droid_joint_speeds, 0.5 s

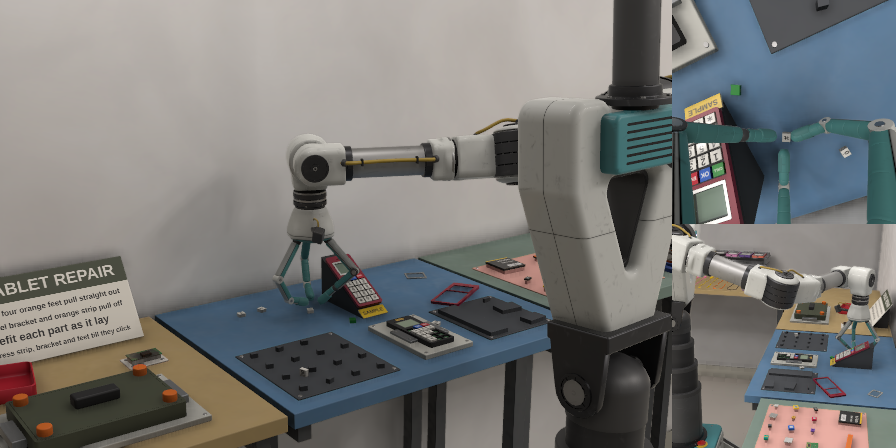R joints 77 17 -82 77 74 -90 26, 667 -30 -3, -1 0 -100, 84 55 -1, 21, tips 0 -17 168, 14 8 168, -15 9 168. Torso joints 322. Base. Camera -651 942 608, 76 -59 -26, -62 -79 -1

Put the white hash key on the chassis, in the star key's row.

[-0.01, 0.01, 0.01, 0.01, 0.00, 0.01, 0.01, 0.88, 0.000, 0.000, 0.000, 0.000, 0.000, 0.000, 0.000, 0.000, 0.000, 0.000, 0.000, 0.000, 0.000]
